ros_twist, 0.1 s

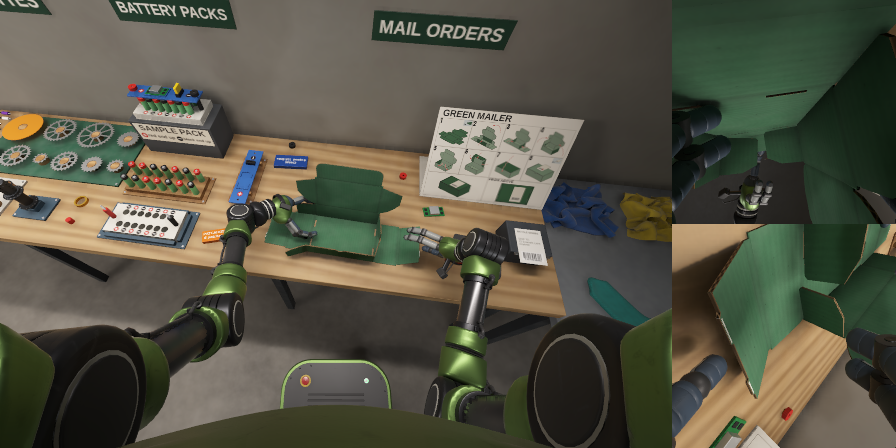R 494 -248 76, 51 61 -61, 11 65 75, 82, tips 0 -49 146, 12 50 147, -12 50 147. L 595 72 36, -2 -84 -54, 96 -18 24, 81, tips 0 51 145, 12 -50 145, -12 -44 147. Base. Head 0 60. Camera 95 -1 878, 50 0 -87, 0 -100 0

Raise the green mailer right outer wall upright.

right_twist: {linear: {x: -0.053, y: 0.111, z: -0.023}, angular: {x: 0.17, y: -0.03, z: 0.01}}
right_gripper: {position: 0.084}
right_thumb: {thumb_x: 0.000, thumb_y: 0.000, thumb_z: 0.000}
right_index: {index_x: 0.000, index_y: 0.000, index_z: 0.000}
right_middle: {middle_x: 0.000, middle_y: 0.000, middle_z: 0.000}
left_twist: {linear: {x: 0.000, y: 0.000, z: 0.000}, angular: {x: 0.00, y: 0.00, z: 0.00}}
left_gripper: {position: 0.078}
left_thumb: {thumb_x: 0.000, thumb_y: 0.000, thumb_z: 0.000}
left_index: {index_x: 0.000, index_y: 0.000, index_z: 0.000}
left_middle: {middle_x: 0.000, middle_y: 0.000, middle_z: 0.000}
cmd_vel: {linear: {x: 0.000, y: 0.000}, angular: {z: 0.00}}
head: {pan: 0.00, tilt: 0.00}
